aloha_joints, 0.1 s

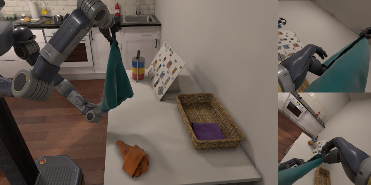R joints 24 108 -45 42 113 -93 -50, 580 -89 1347, 20 32 -92, 8 93 35, 0, tips 16 45 122, 24 54 124, 5 53 124, -11 43 56, -22 42 51. L joints -22 41 -40 42 68 80 28, 619 -62 1091, 73 -42 54, -23 -89 -39, 35, tips 14 -22 124, 24 -72 126, 6 -72 126, -10 -40 66, -22 -39 60. Torso joints 589. Base. Camera 630 -875 1604, 7 83 -55, 100 -8 0
[-0.379, 0.715, -0.691, 0.739, 1.184, 1.391, 0.497, 0.36, 0.014, -0.022, 0.124, 0.024, -0.072, 0.126, 0.006, -0.072, 0.126, -0.010, -0.040, 0.066, -0.022, -0.039, 0.060, 0.416, 1.894, -0.778, 0.729, 1.972, -1.618, -0.873, 0.00, 0.016, 0.045, 0.122, 0.024, 0.054, 0.124, 0.005, 0.053, 0.124, -0.011, 0.043, 0.056, -0.022, 0.042, 0.051, 0.589, 0.000, 0.000, 0.000]

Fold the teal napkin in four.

[-0.373, 0.715, -0.688, 0.763, 1.182, 1.376, 0.480, 0.36, 0.015, -0.023, 0.124, 0.024, -0.072, 0.126, 0.006, -0.072, 0.126, -0.010, -0.041, 0.066, -0.021, -0.039, 0.060, 0.415, 1.894, -0.778, 0.728, 1.972, -1.618, -0.874, 0.00, 0.017, 0.058, 0.117, 0.022, 0.047, 0.122, 0.005, 0.047, 0.121, -0.011, 0.043, 0.056, -0.021, 0.041, 0.051, 0.589, 0.000, 0.000, 0.000]
